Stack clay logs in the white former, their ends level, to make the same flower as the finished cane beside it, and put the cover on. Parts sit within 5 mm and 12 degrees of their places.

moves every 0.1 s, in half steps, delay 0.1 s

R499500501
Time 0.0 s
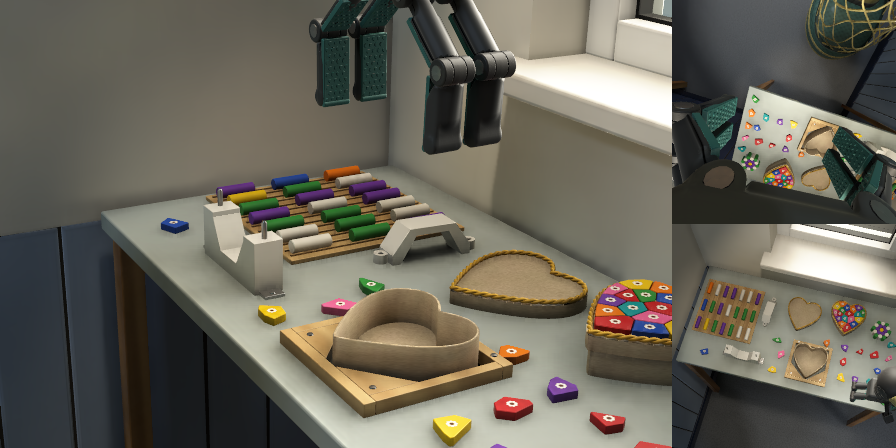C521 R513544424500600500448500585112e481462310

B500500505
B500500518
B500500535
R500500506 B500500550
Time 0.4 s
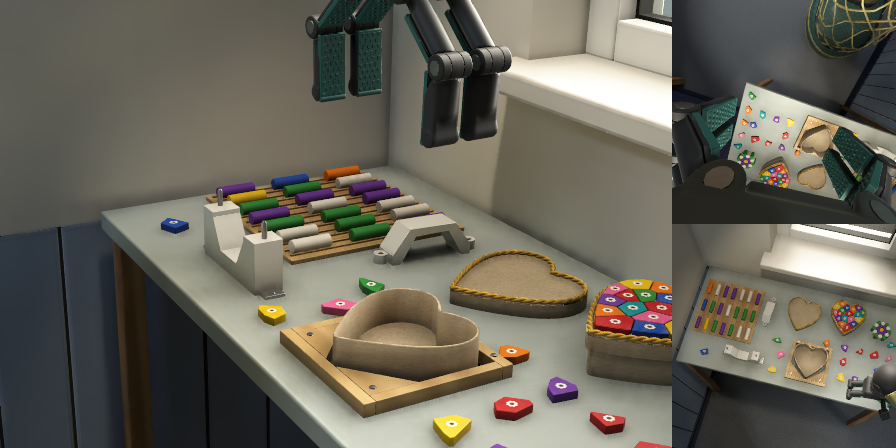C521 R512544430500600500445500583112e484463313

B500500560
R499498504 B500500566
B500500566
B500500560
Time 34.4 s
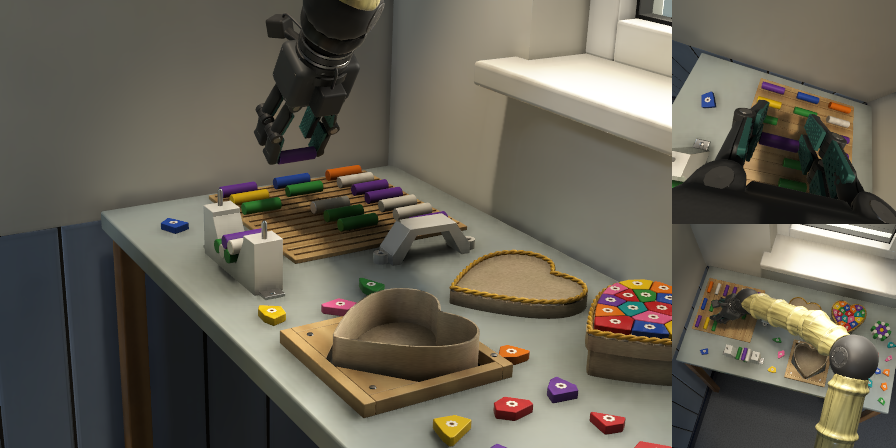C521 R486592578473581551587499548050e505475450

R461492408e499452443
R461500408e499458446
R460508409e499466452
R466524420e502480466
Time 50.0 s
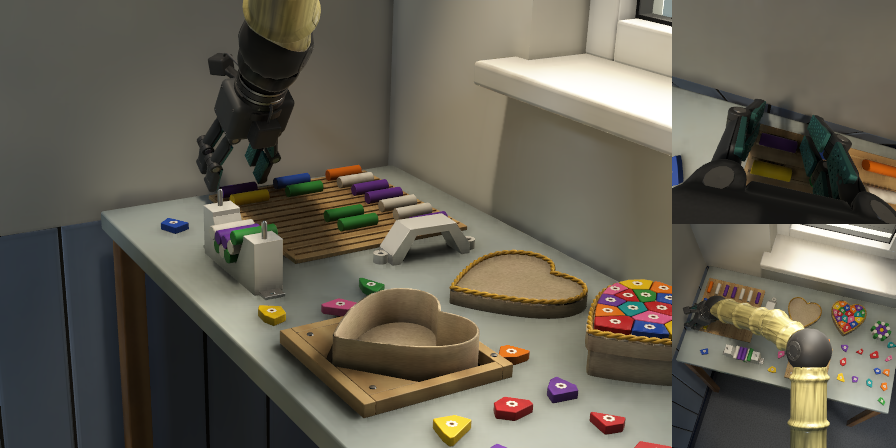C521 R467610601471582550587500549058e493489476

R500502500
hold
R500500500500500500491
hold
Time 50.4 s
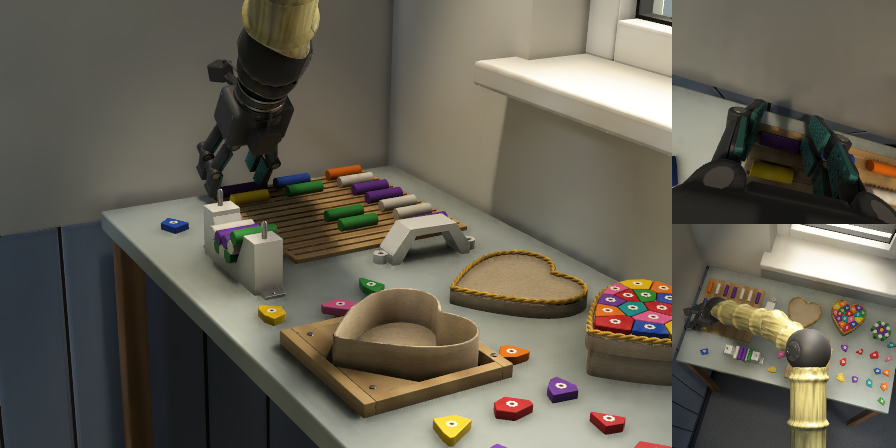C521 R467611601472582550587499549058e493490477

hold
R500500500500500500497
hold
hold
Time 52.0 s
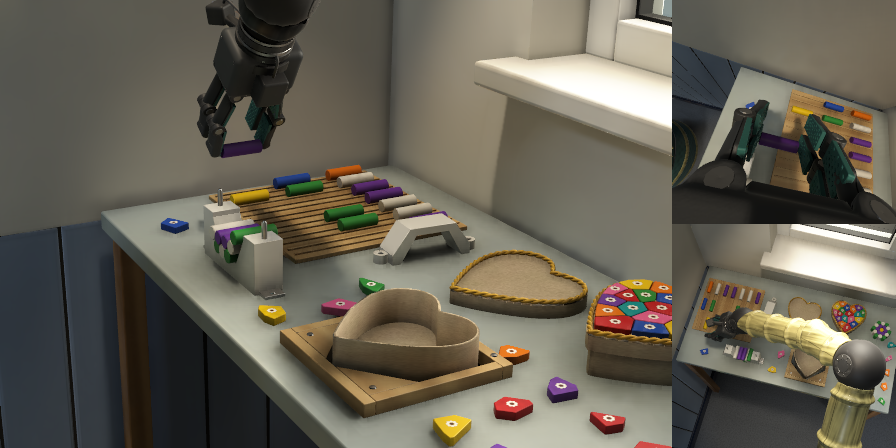C521 R472587565472581551587499549050e500462444

R513514396
R512530409
R508542433497500500500
R503544465
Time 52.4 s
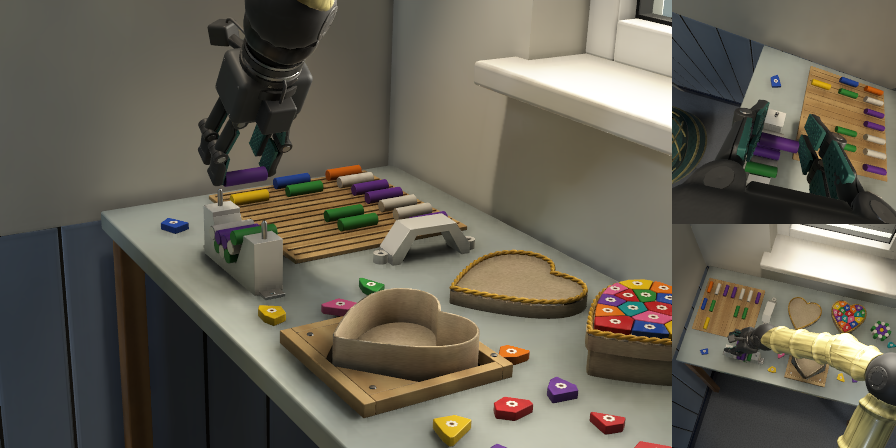C521 R475589543472581551587499549050e506459427

R501534487
R500516497
hold
hold
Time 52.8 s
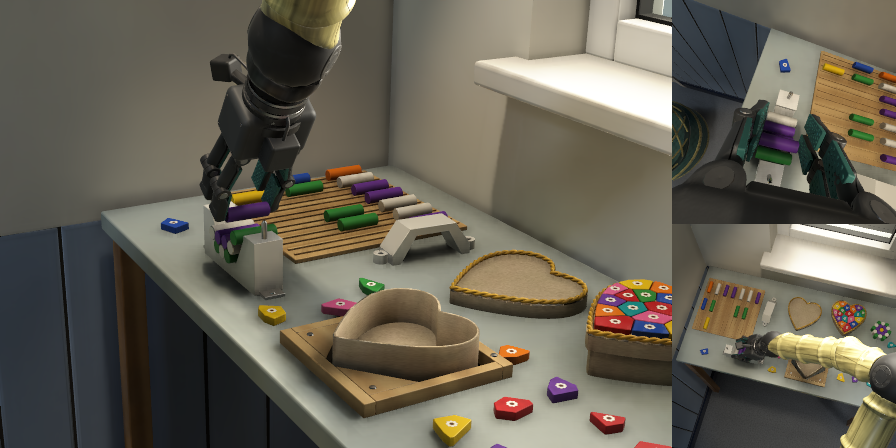C521 R476596539472582550587499549050e508462427

R499514499
R499528499499500501500
R500526500
R501514499500500500510
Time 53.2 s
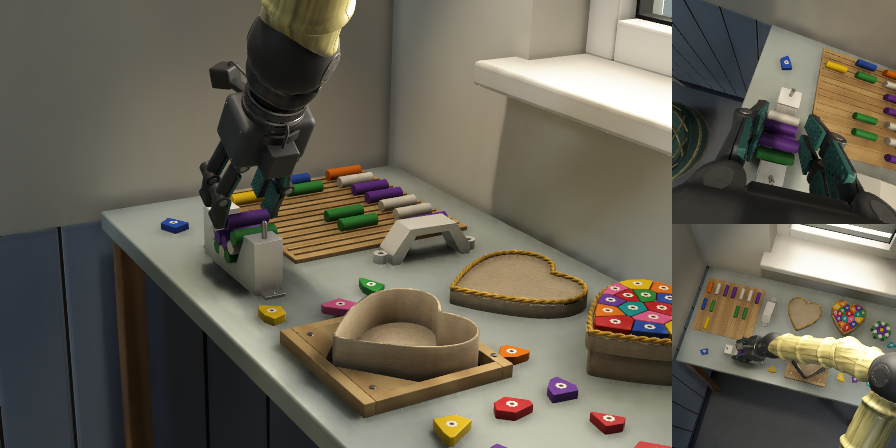C521 R476599538472582550587500549050e508464428

R500504497500500500508
R499502499
hold
R500498503
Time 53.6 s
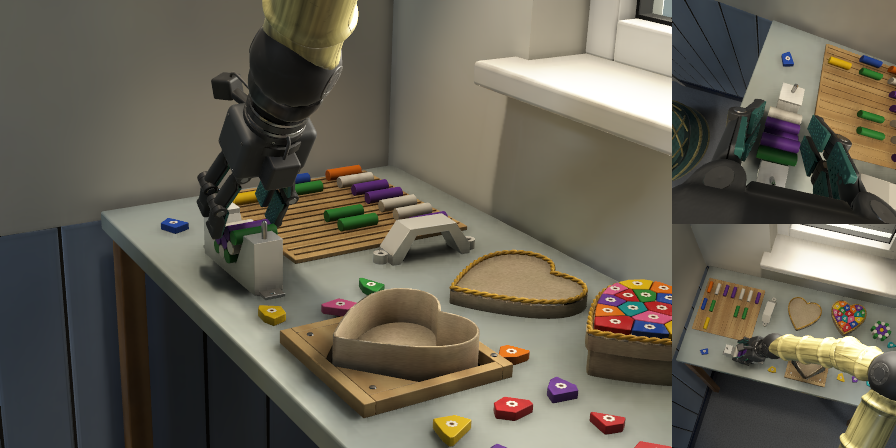C521 R476601538472582550587500549058e509465428

R499478507
R498460517
R496456551e486488517
R492464586
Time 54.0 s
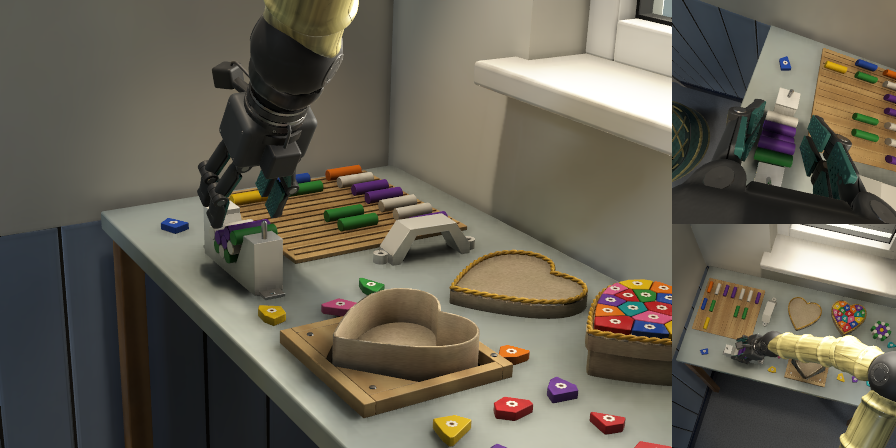C521 R476597540472582550587500549058e508463428

R491480605
R490488609501498499500
R490496609
R491502608
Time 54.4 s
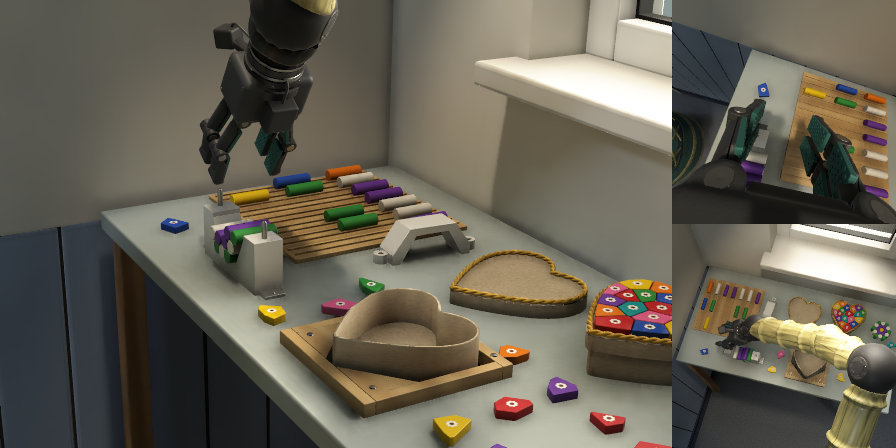C521 R474592560471582549587500550058e503464441

R493512609501498501500e485548577
R493522603e489558575
R495540586501498499500e489562570
R496552568
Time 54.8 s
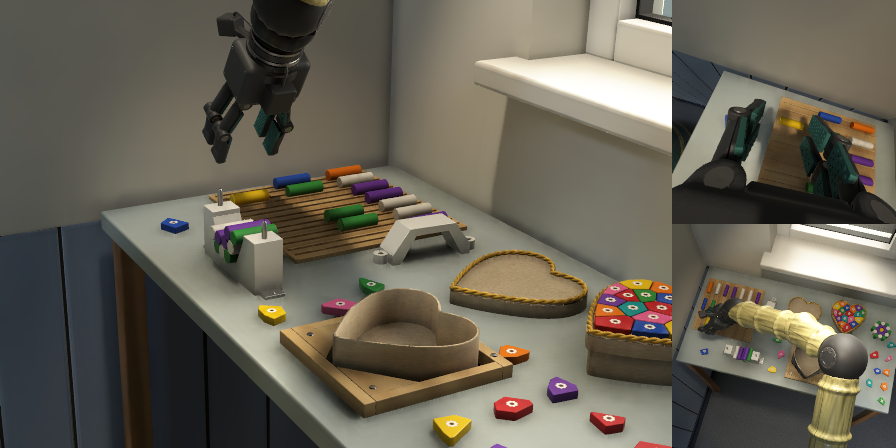C521 R472594583470582549586501551058e499474459

R495552543
R499542518
R500524503
hold
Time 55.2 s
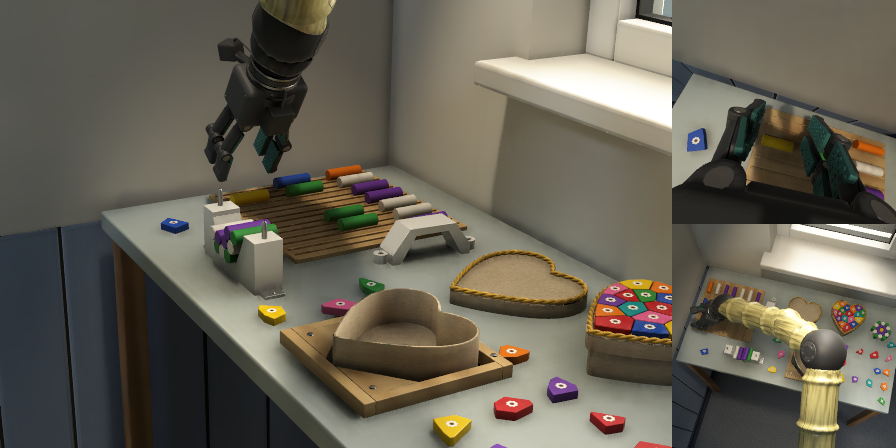C521 R471604593470582549586500552058e498484468

hold
R501516499500502500500
R503532497500504500500
R503534497500504500500
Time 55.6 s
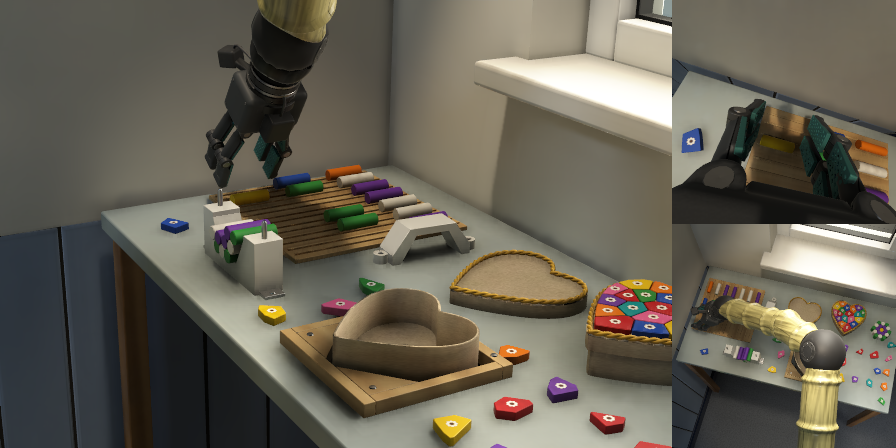C521 R471606593471582549586500551058e498485469

R501522501
R500510500
hold
hold
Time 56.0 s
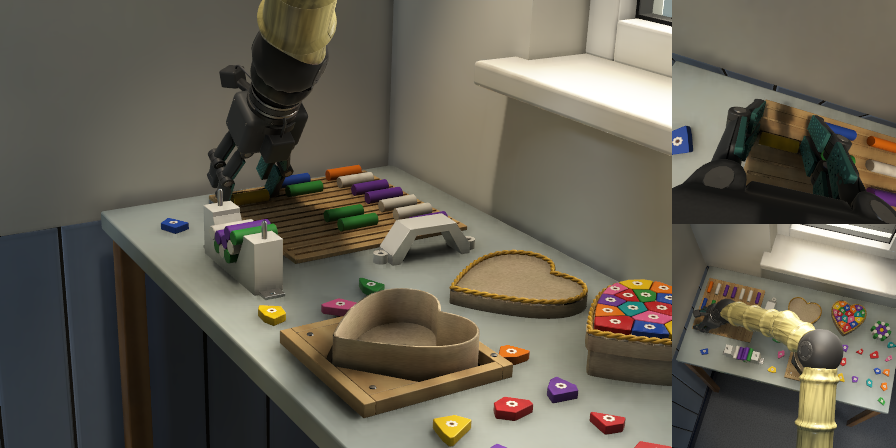C521 R472611593472582550587500550058e498488470

R499498501500500500491
hold
hold
R499500499500500500497
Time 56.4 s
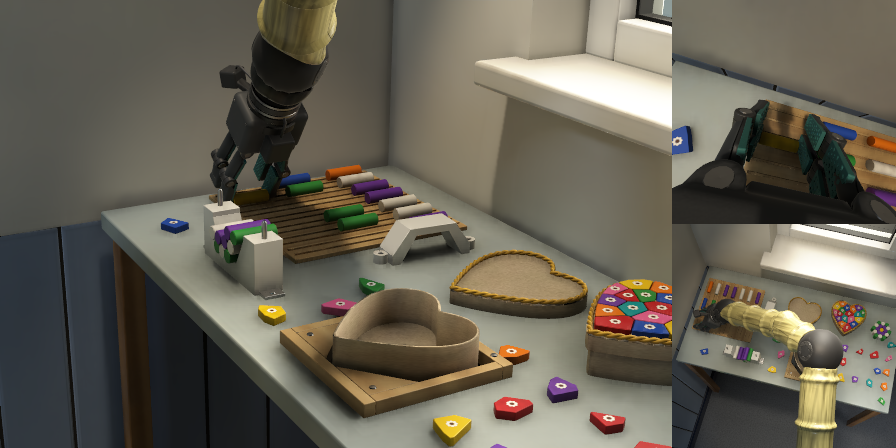C521 R472611593472582550587500550050e498488471

hold
hold
R500496500500500500496
R500480500500500500509
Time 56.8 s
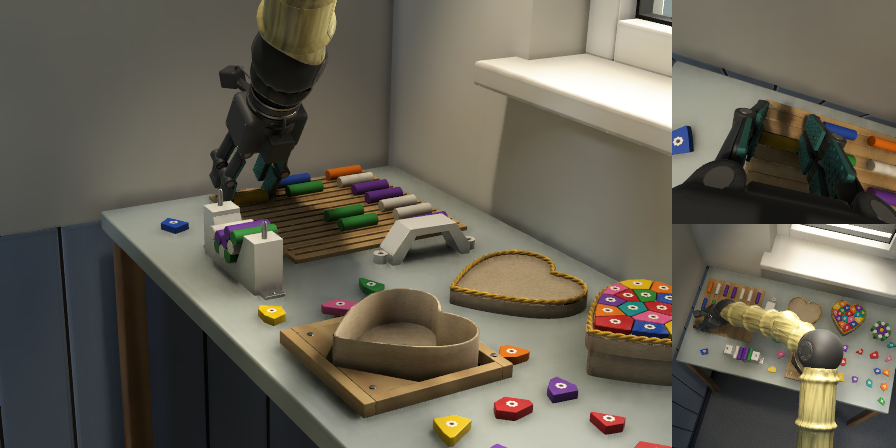C521 R472611593472582550587500550049e498488470

R500458497
R500434483e501452470
R499420466e505438455
R503424445e507432440
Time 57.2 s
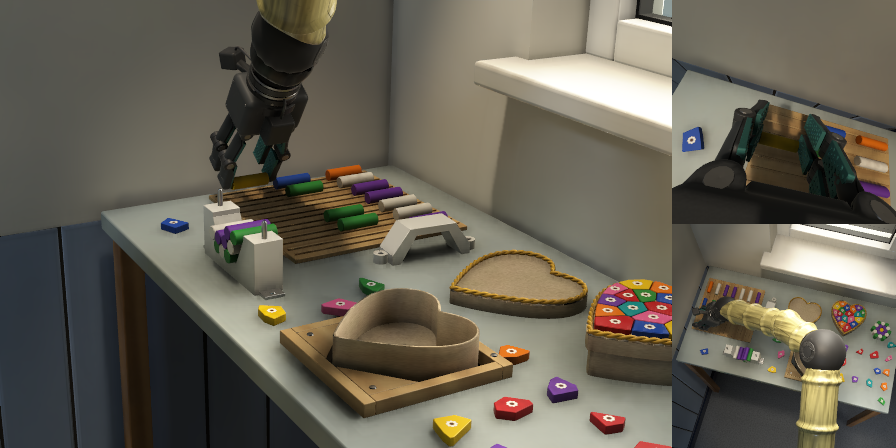C521 R472603592472582550587500549050e497482467

R503438428e510436432
R502454416e515446426
R501468409
R502480405
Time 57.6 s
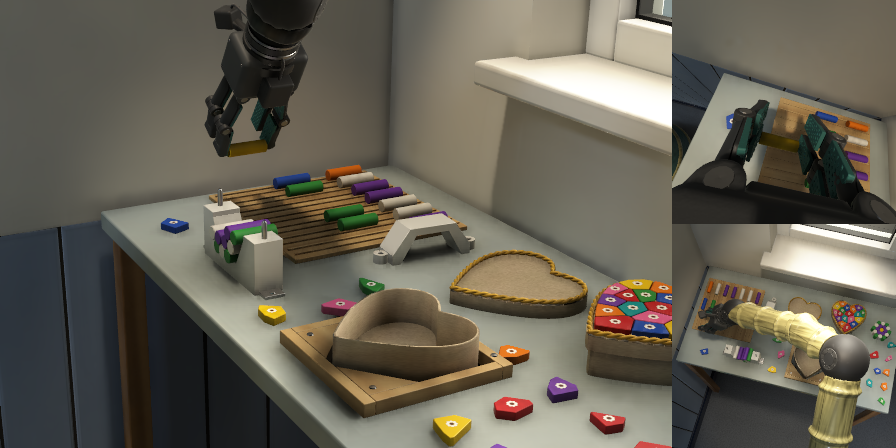C521 R473590577472582550587499549050e499468453

R503488404
R503496404
R503506404
R502524416
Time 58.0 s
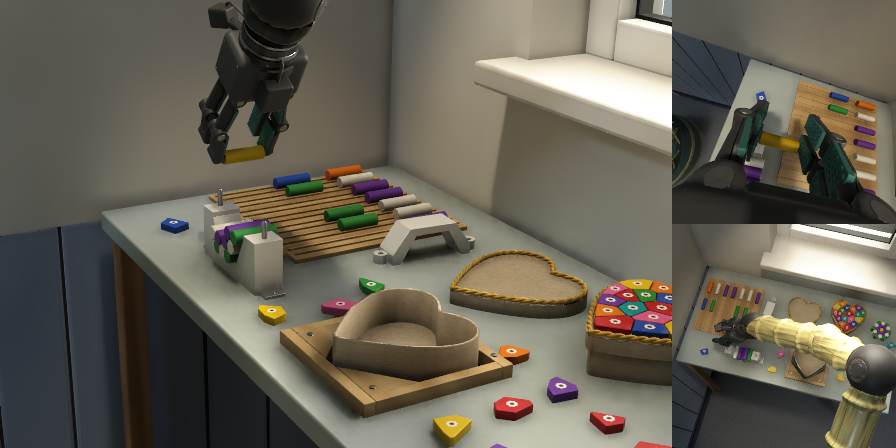C521 R473586557472582551587499549050e502460437

R501540435
R501544462
R501538484e514522500
R500522494
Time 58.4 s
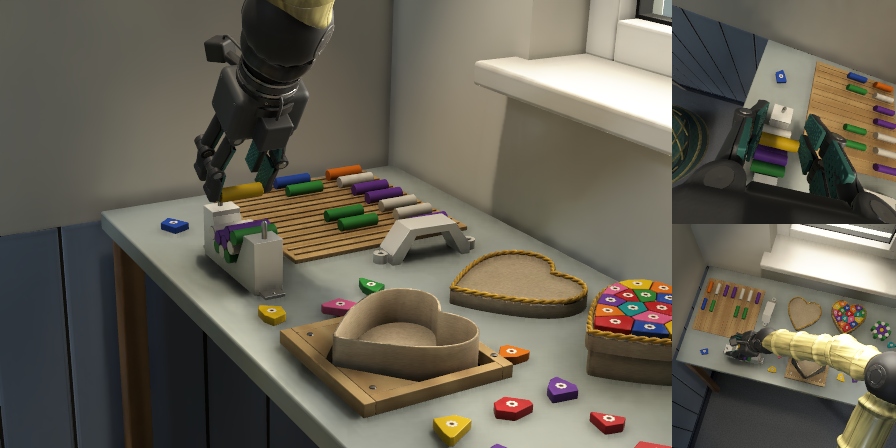C521 R474593543472582550587500550050e506461429

hold
hold
hold
R500514503500502500500
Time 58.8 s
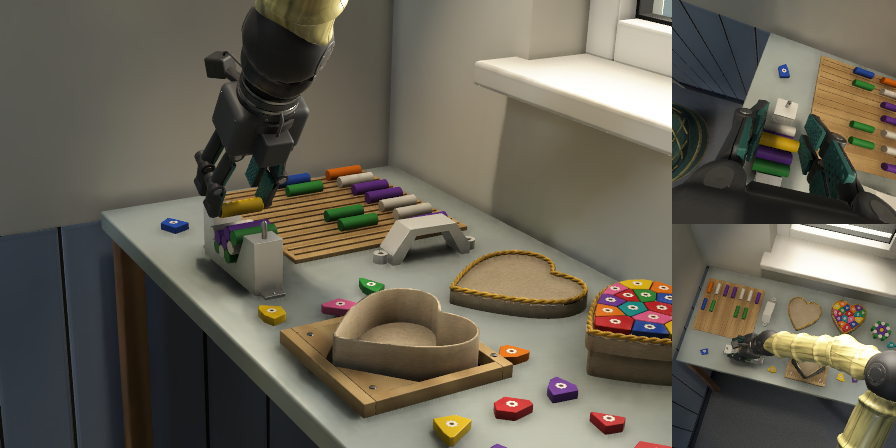C521 R474596542472582550587500550050e507463430

R500528500
R501526499500502500500
R500514497500502500510
R499506499500500500508
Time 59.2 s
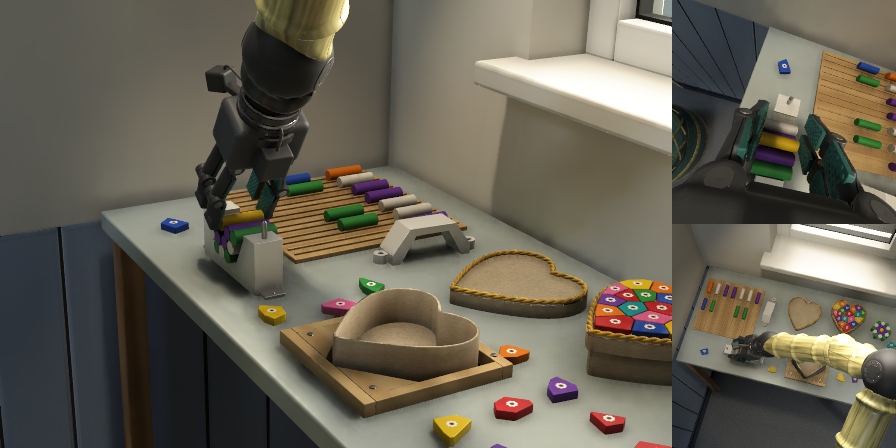C521 R474600542472582550587500549050e508465432

hold
hold
R500494500
R499476499
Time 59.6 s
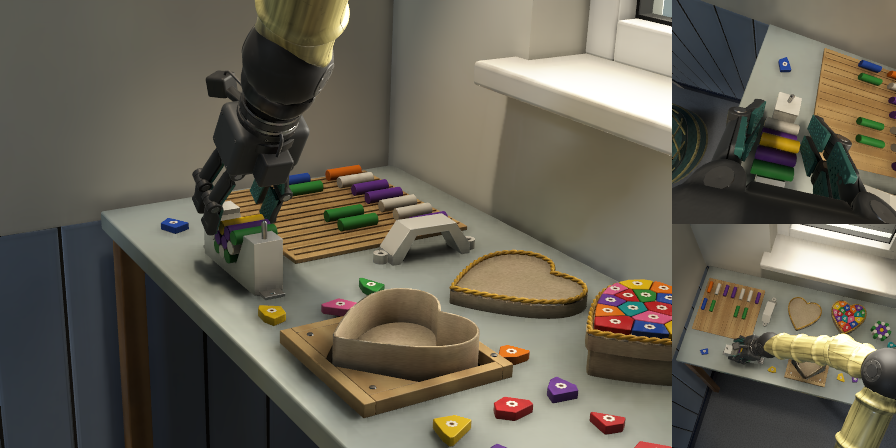C521 R474601542472582550587500549058e508465432

R503458503
R524454515
R549462530
R573482542501500499500e521530490
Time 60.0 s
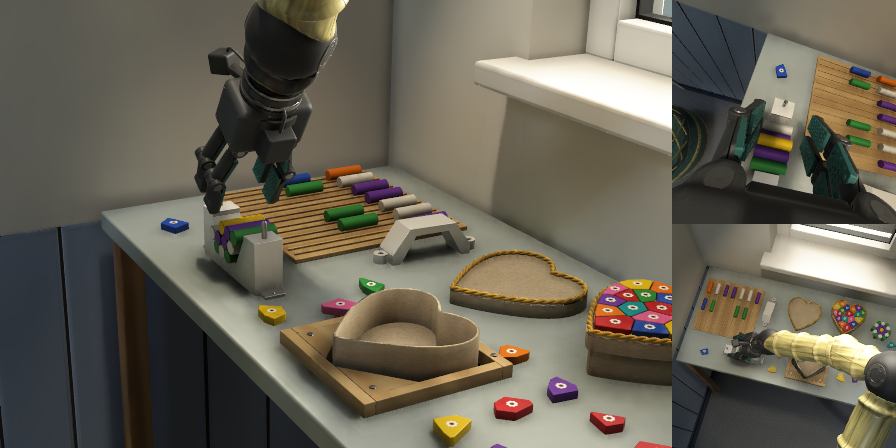C521 R476594543472582550587500549058e507462429

R587496550e528546499
R592502554501500499500e528554508
R590504556e523552514
R590506553501502496500e520554519
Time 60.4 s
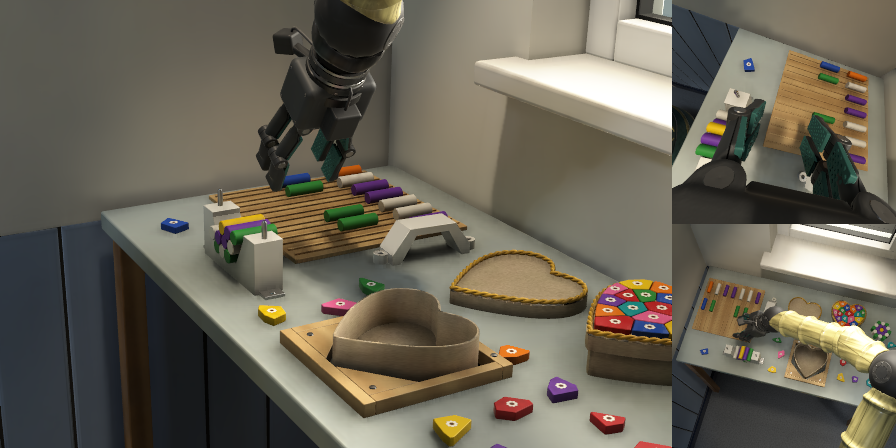C521 R494591554473582551587499549058e512470429

R590508553
R590516553
R586524552503500497500
R576534548
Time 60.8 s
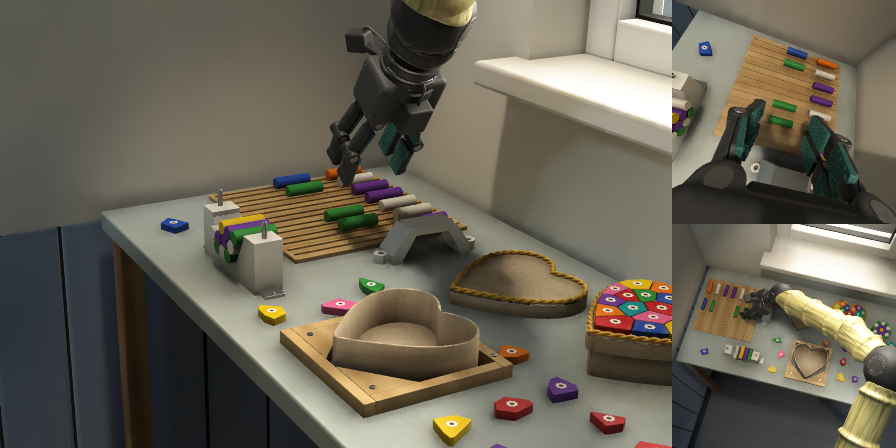C521 R513594565474582551587498548058e516482434

R562542540503500497500
R540544525501502496500e506550522
R519536512e505534513
R504520504e502514504
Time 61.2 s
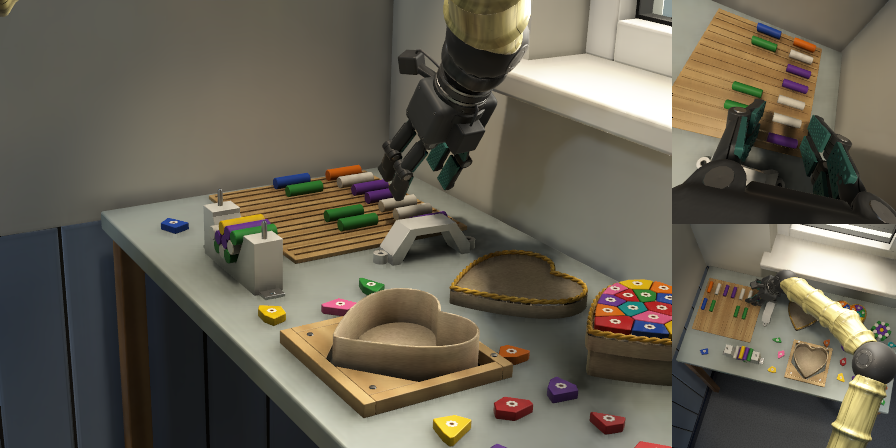C521 R527602573475582552587496549058e518495441

R499506501501500499500e500502500
hold
R497498500
hold
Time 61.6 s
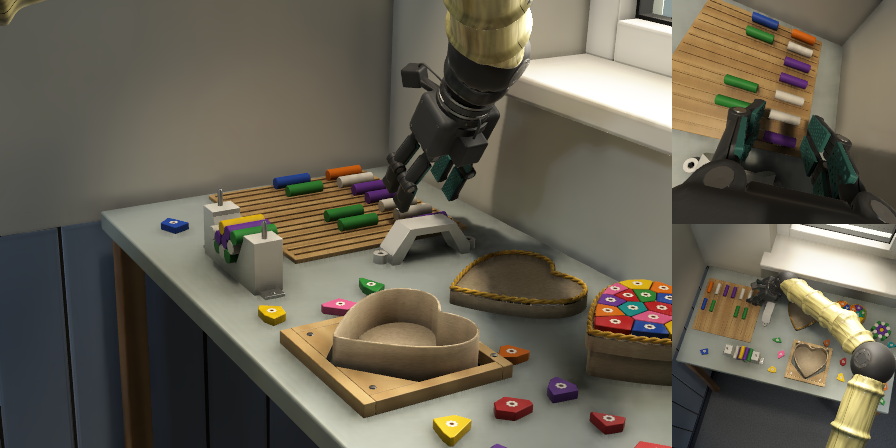C521 R528605574476582552587495548058e518497441

hold
R497502506503498497500
R496506510503498494500
R496518507
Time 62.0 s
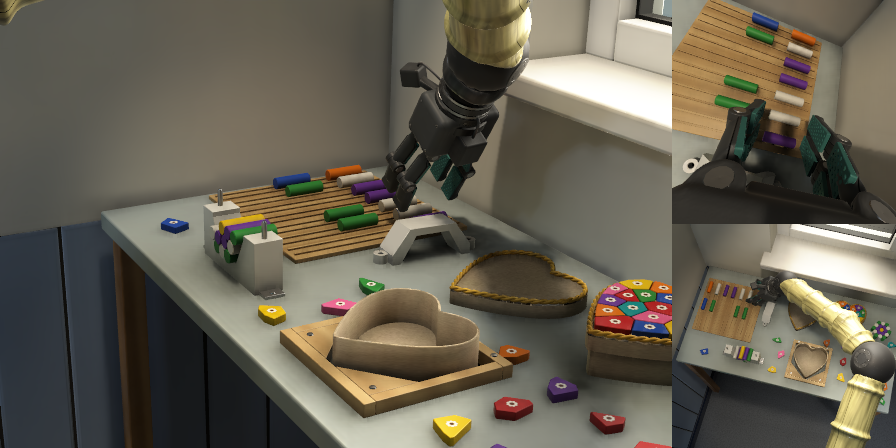C521 R528605574476582553587494549058e518497442

R497524503501500499500
R500526500
R500520500500500500500
R497512500496500507500
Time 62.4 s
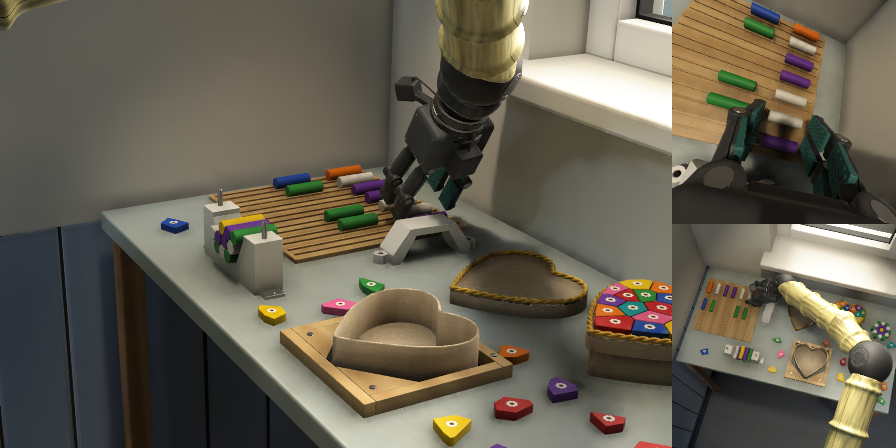C521 R527609575478581554587492549058e518500443

R496506499492500514500
hold
hold
hold
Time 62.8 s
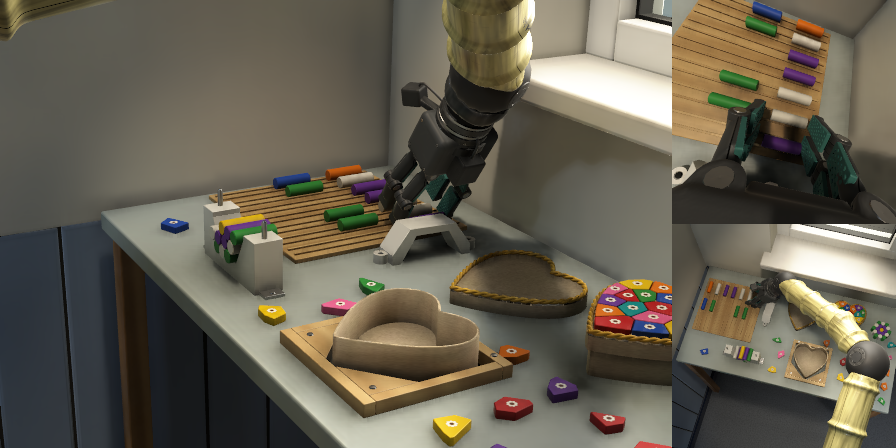C521 R527611575472582550587499549058e518503444

R497498500500500500491
hold
R500500500
R500500500500500500497
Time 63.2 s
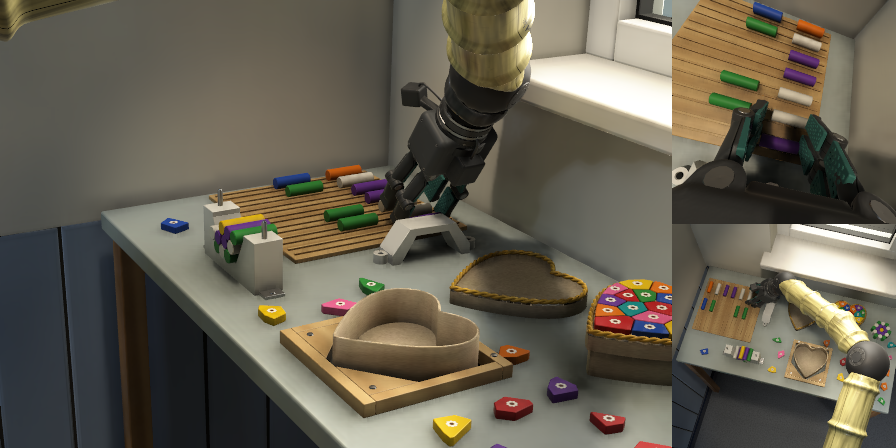C521 R527611575472582550587499549050e518503444

hold
hold
R499488499500500500496
R494466497500500500508
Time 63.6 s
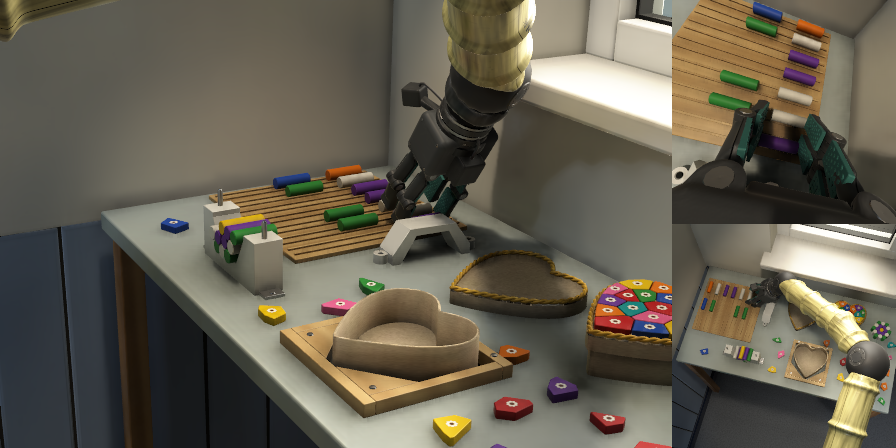C521 R527611575472582550587500549049e518503444

R474446486
R441438472e496434466
R417444459e493426458
R406460451e488426464
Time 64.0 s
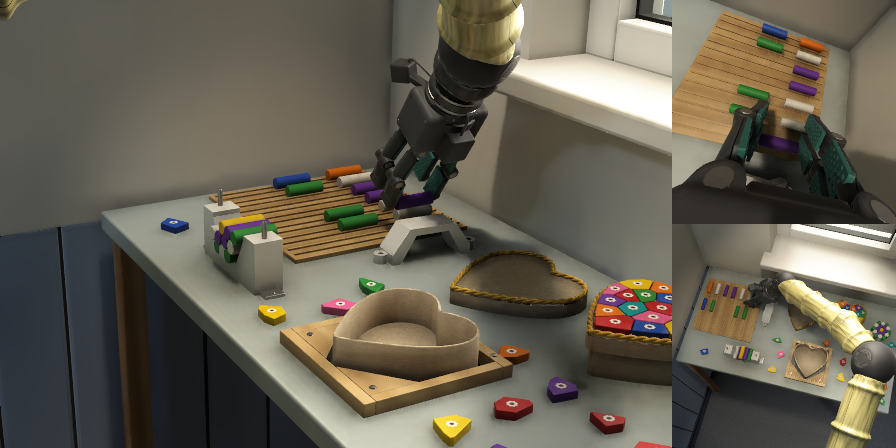C521 R521602572472582551587499549050e517494440

R401476450e484432471
R398486450e483438478
R397490449
R397494446
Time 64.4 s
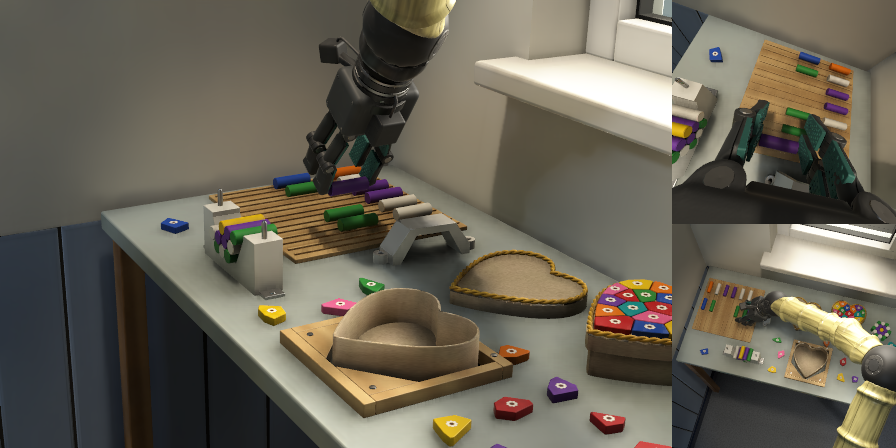C521 R500596561473582551587499549050e514478433

R400498449499500501500
R407500453
R424502464
R446506473
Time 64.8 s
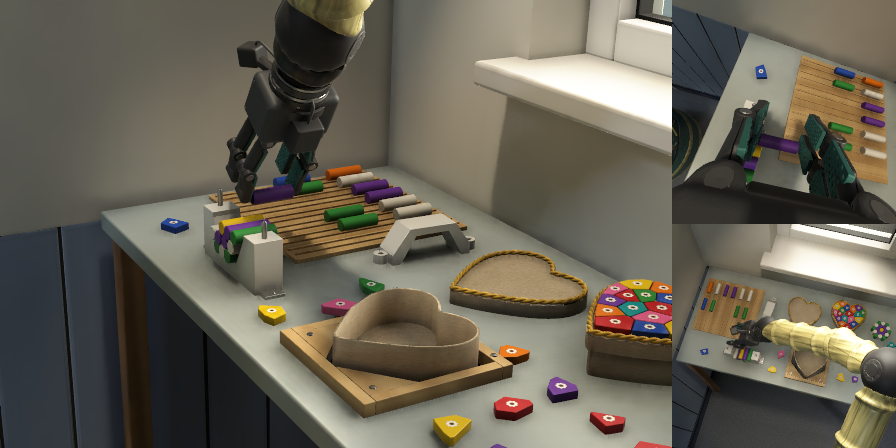C521 R479595550473582551587499548050e508465433

R469506484
R487504493
hold
hold
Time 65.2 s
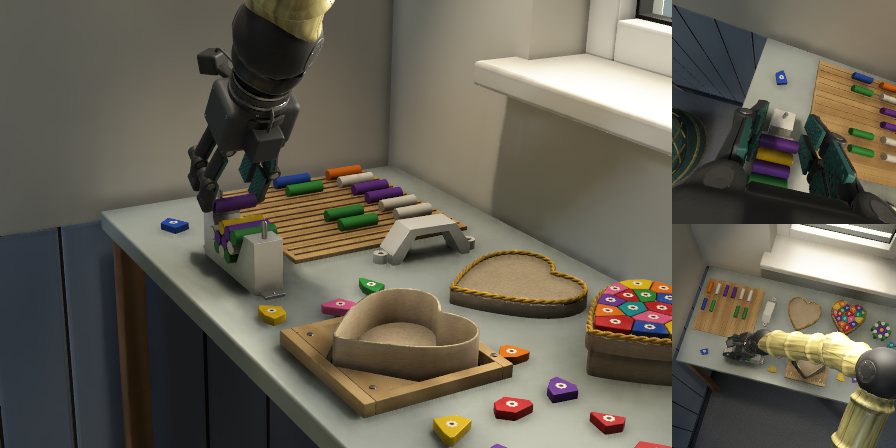C521 R472596546472582550587500549050e505462434

hold
R499512501
R500526500
R501526499
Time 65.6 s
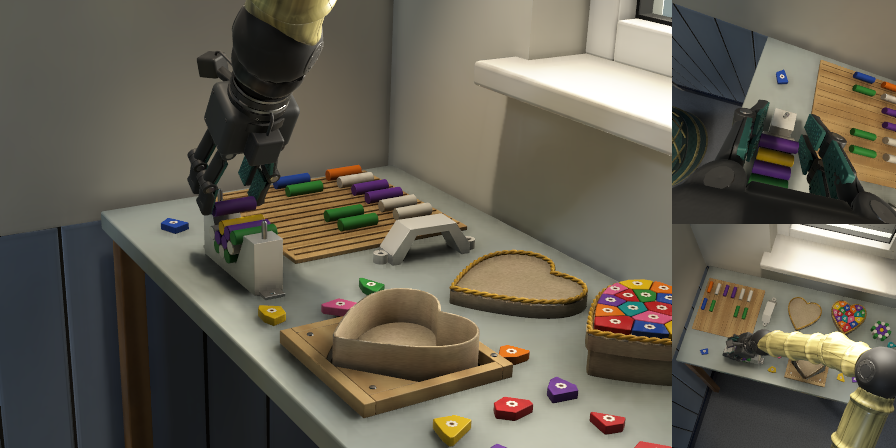C521 R471598546472582550587500549050e505462435

R501516499500500500510
R500504500500500500508
hold
hold
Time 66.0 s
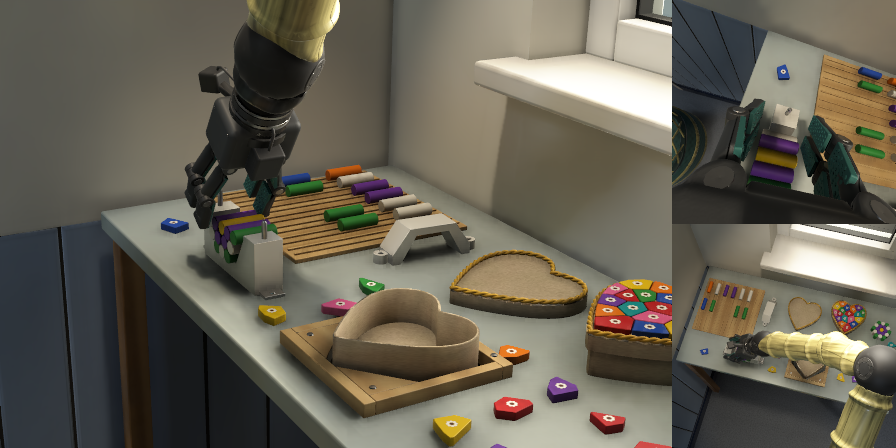C521 R472601546472582550587500549058e506465436

R500496500
R501478501
R510458507e498484479
R536454529e507498479
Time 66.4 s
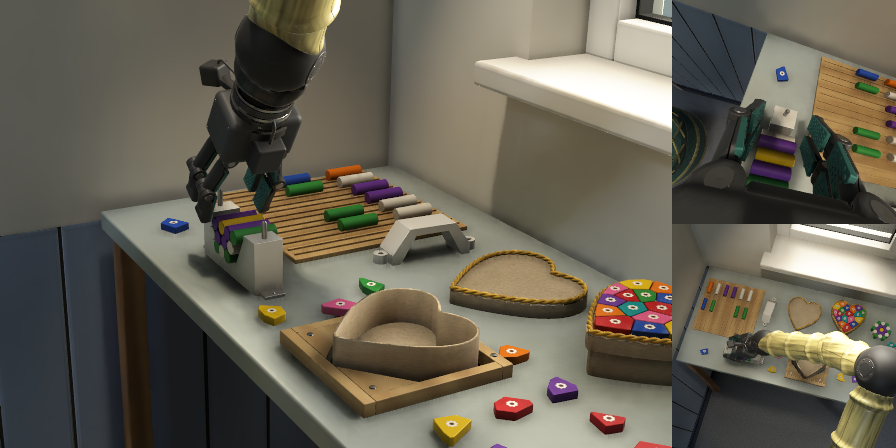C521 R472598546472582550587500549058e506464435

R563464549e515520490
R582484562e523540502
R588500567500502500500e527556515
R586512566
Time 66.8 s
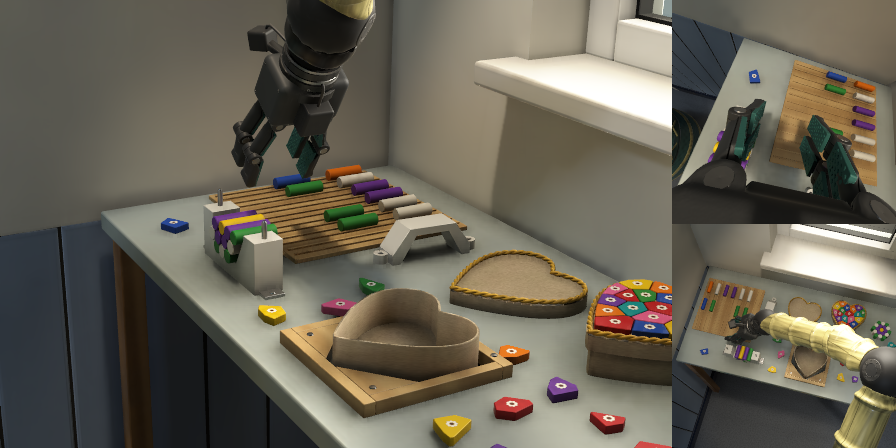C521 R486592557472582550587500549058e508467433

R582522565
R573540556
R559552545
R535550527
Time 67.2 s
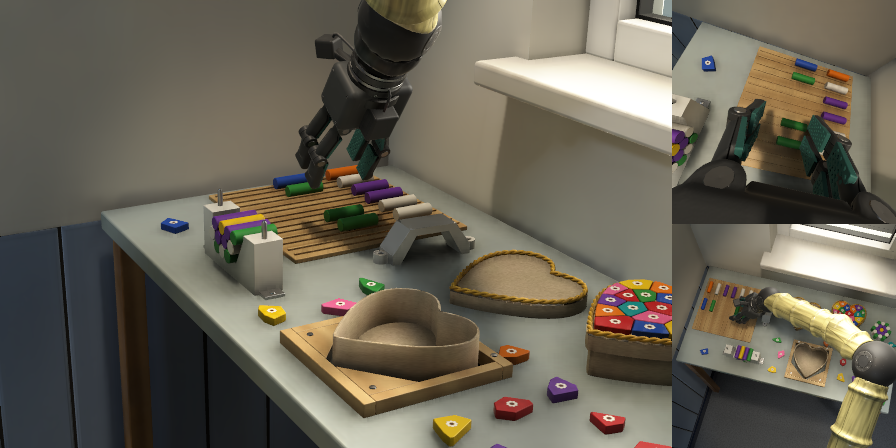C521 R503598570472582550587501548058e513481440

R513540512
R502522504
hold
hold
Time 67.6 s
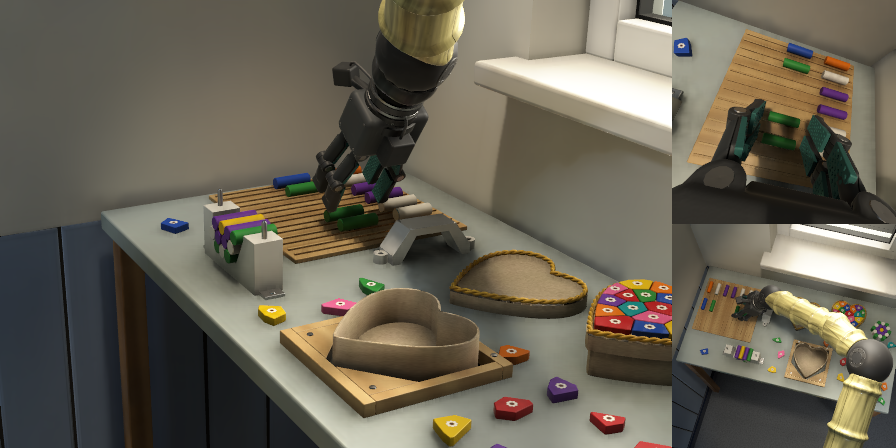C521 R507605573472582550588500548058e514489444

hold
R499516501e504516501
R499532504501498499500
R500534503
R501522501
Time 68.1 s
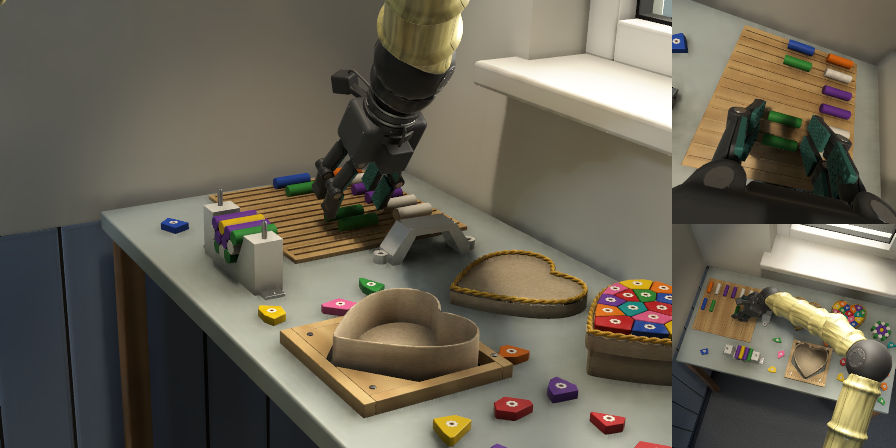C521 R506608573472582551587500549058e515492444

R499510499
hold
hold
R499500501499500499491
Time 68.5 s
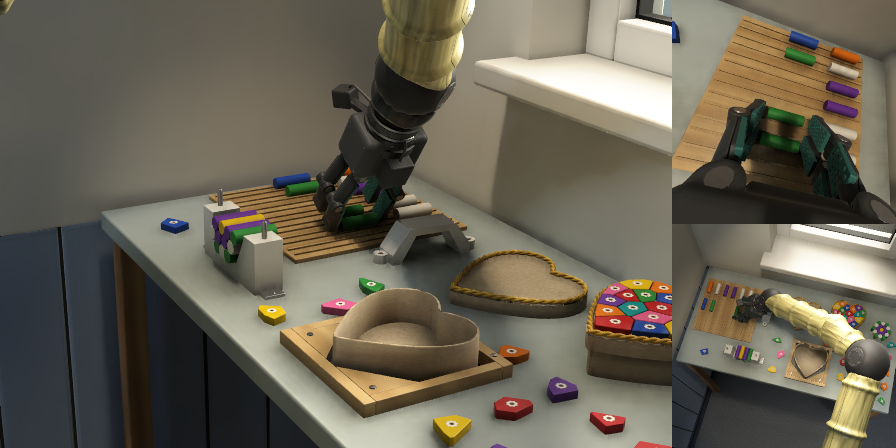C521 R507611573472582551587499549058e515495445

hold
R499498501500500500500
hold
R501496499
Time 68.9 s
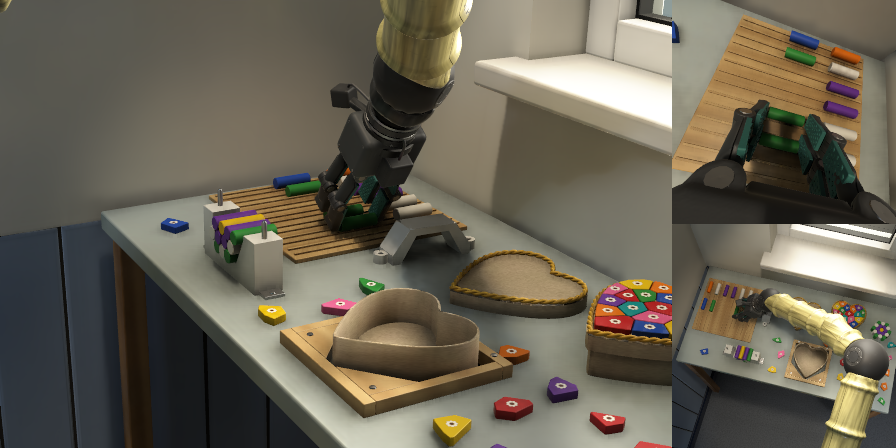C521 R506611573473582550587499549050e515494446

R497478497
R491456495
R471434484
R450428469e485426469
